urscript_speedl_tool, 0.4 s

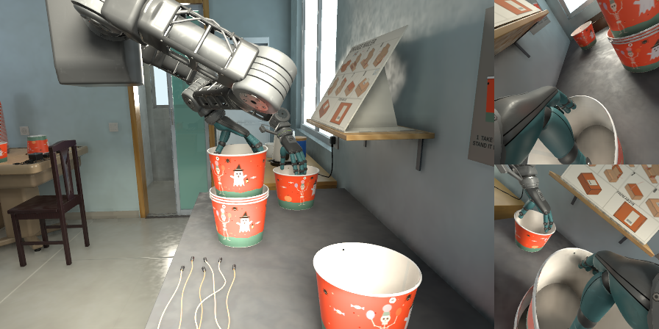R -36 201 995, 1 100 1, 98 -1 18, 96, tips 8 -25 117, 24 117 119, 4 124 120, -15 123 116. L 162 308 1278, 1 100 1, -42 -1 91, 96, tips 15 13 123, 21 -106 124, 4 -106 125, -13 -107 122. Base. Camera 453, -1 21 98, 100 2 0

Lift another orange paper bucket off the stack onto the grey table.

speedl(in_tool([-0.082, 0.074, -0.105, -0.02, 0.00, -0.16]), a=5) # right
rq_move(0) # right
set_thumb([0.000, 0.000, 0.000]) # right
set_index([0.000, 0.000, 0.000]) # right
set_middle([0.000, 0.000, 0.000]) # right
set_ring([0.000, 0.000, 0.000]) # right
speedl(in_tool([0.193, -0.109, -0.048, 0.00, 0.01, -0.06]), a=5) # left
rq_move(0) # left
set_thumb([0.000, 0.000, 0.000]) # left
set_index([0.000, 0.000, 0.000]) # left
set_middle([0.000, 0.000, 0.000]) # left
set_ring([0.000, 0.000, 0.000]) # left
set_base([0.000, 0.000, 0.000])
